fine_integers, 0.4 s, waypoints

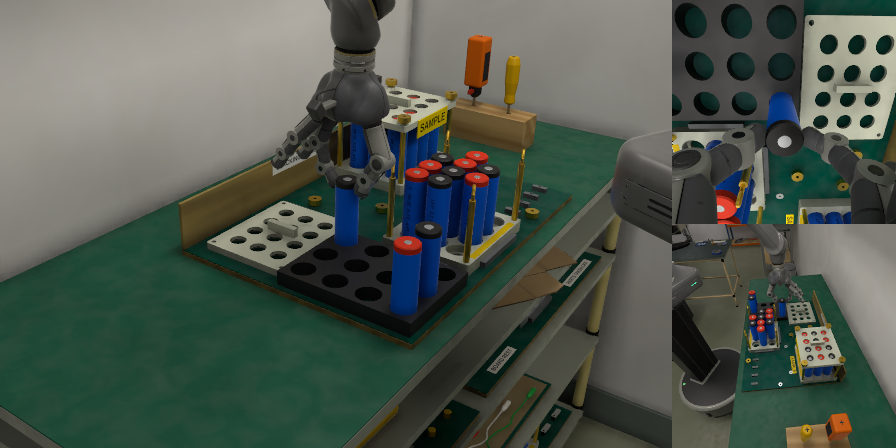R 546 277 142, 3 1 -100, 92 38 3, 30, tips 0 -28 175, 30 115 164, 0 26 177, -30 113 167. Base. Camera -393 843 623, 77 -45 -45, -50 -87 2
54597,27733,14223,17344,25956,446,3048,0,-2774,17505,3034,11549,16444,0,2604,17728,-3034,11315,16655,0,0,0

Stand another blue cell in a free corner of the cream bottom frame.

54571,27688,20636,17462,25866,465,1587,0,-4,16419,3034,10288,17288,0,-1432,15798,-3034,10457,17200,-22,0,2
